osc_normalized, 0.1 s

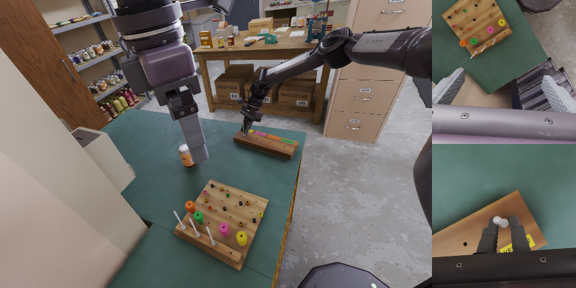R 605 -478 67, 30 39 -87, 79 -61 0, 17. L 504 86 513, 0 0 -100, -71 71 0, 110. Base. Camera 348 277 677, 38 -66 -64, -91 -37 -17

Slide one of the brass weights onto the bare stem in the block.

[-0.019, -0.019, 0.018, 0.000, 0.000, 0.000, 0.69, 0.000, 0.000, 0.000, 0.000, 0.000, 0.000, -1.00, 0.000, 0.000, 0.000]
